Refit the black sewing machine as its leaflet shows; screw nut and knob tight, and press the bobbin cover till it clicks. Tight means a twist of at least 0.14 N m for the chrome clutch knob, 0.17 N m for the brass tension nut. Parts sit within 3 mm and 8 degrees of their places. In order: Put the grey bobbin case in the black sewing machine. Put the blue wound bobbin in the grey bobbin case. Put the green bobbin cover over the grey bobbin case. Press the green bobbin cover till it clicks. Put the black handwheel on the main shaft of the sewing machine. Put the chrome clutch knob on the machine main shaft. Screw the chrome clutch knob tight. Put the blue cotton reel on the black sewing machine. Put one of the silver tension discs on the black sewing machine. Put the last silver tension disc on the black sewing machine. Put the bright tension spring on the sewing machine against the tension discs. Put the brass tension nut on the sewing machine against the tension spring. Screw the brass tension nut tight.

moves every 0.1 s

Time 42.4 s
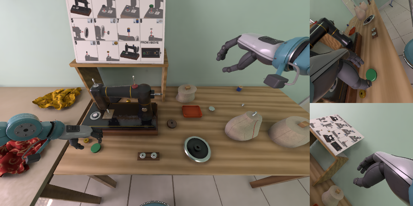C546 R559544339482581556474441576026t515526625i524567625m506568626e634537253 L431620305499600499413499451056t515489624i524418626m506417625e368549242 E500546

hold
hold
hold
L499499501
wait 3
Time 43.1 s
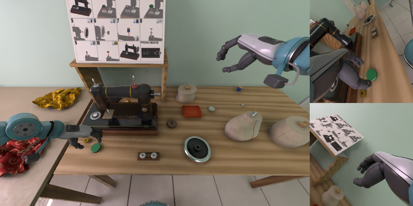C546 R559544339482581556474441576026t515526625i524567625m506568626e633537253 L430620305499600499413499451056t515489624i524418626m506417625e368548242 E500546

L501510501
L503519501
L502521501e502505508
L501517500
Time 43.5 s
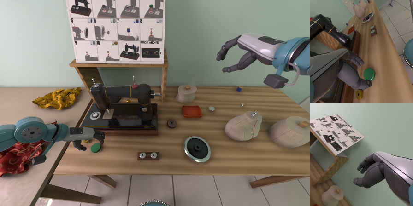C546 R559544339482581556474441576026t515526625i524567625m506568626e634537253 L431626305499600499413499451056t515489624i524418626m506417625e369550244 E500546

L500516500
L500515499
L500509500
hold
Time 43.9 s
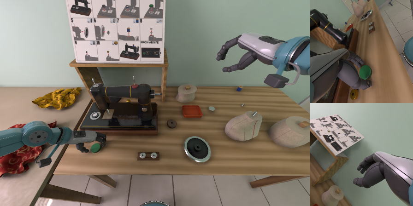C546 R559543339482581556474441576026t515526625i524567625m506568626e634536253 L431631305499600499413499451056t515489624i524418626m506417625e369552246 E500546

hold
L500500500
hold
Lt500493500i500505500m500505500
Li500510500m500510500
Li500505500m500505500
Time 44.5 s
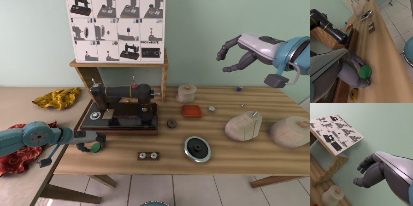C546 R559543339482581556474441576026t515526625i524567625m506568626e633536253 L431631305499600499413499451044t515484624i524424626m506424625e369552246 E500546

Lt500496500i500506500m500505500
Lt500497500m500503500
Lt500497500
Lm501500500
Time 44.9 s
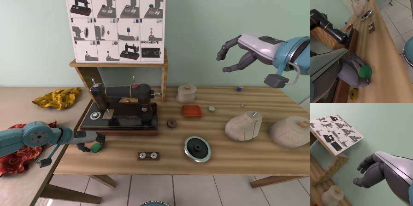C546 R559543339482581556474441576026t515526625i524567625m506568626e633536253 L431631305499600499413499451040t515482624i524426626m506427625e369552246 E500546

Lt501493499i500504499m500501499
Lm500502499
Lt501492499i499506499m500504499
Li499506499
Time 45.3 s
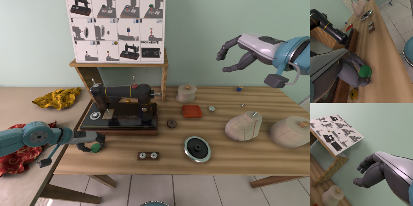C546 R559543339482581556474441576026t515526625i524567625m506568626e633536253 L431631305499600499413499451039t515481624i524427626m506427625e369552246 E500546

L500498500
L500487500t501492499
L500475501500499500500
L498468503500497500500
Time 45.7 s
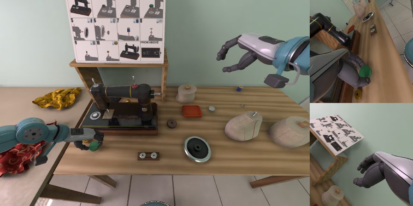C546 R559543339482581556474441576026t515526625i524567625m506568626e633536253 L431625306499600500413499450038t515481624i524427626m506428625e369550244 E500546

L495466506500495500500
L491465510500490500500
L487464514500484500500
L485465517500482500500
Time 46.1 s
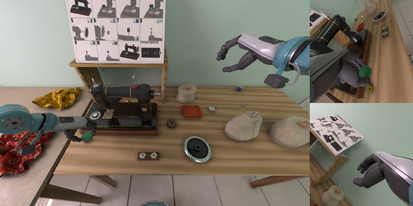C546 R559543339482581556474441576026t515526625i524567625m506568626e633536253 L428612309499600499421499438038t515481624i524427626m506428625e367545240 E500546

L486467519500482500500
L488473523500482500500
L490479528500482500500
L493487533500482500500
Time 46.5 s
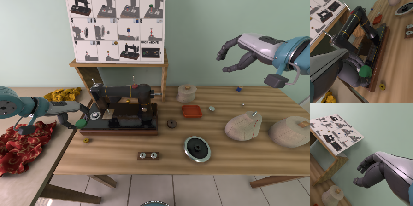C546 R559543339482581556474441576026t515526625i524567625m506568626e633537253 L422599321500600499443499418038t515481624i524427626m506428625e367544241 E500546

L496493537501482501500
L498499540501482501500
L500503540501482500500e511508532
L501508535500484500500
